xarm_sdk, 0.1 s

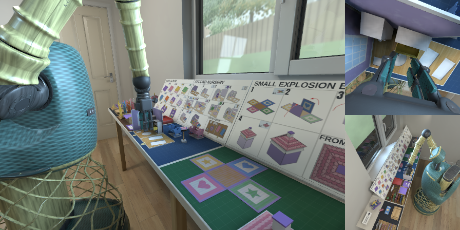R 417 114 48, 2 2 -100, 48 -88 -1, 36. Camera 567 -686 304, -2 97 -24, 100 1 -5
arm.set_servo_cartesian([417.0, 113.9, 48.1, -179.7, -1.3, 28.9])
arm.set_gripper_position(272)

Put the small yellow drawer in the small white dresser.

arm.set_servo_cartesian([420.4, 116.1, 49.0, -179.7, -1.4, 28.9])
arm.set_gripper_position(244)
